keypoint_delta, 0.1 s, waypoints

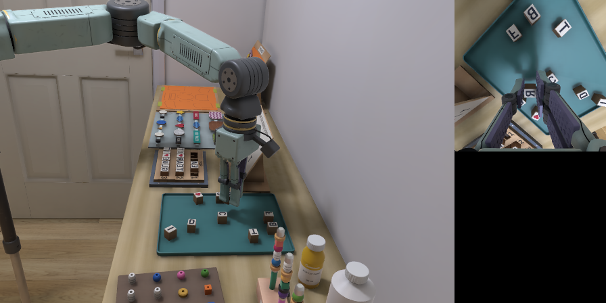R 41 436 693, 0 100 0, -57 0 -82, 18. Base. Camera 493, 3 44 90, 100 -6 0

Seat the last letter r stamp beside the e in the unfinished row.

R495494506496500494505500506 B500500500
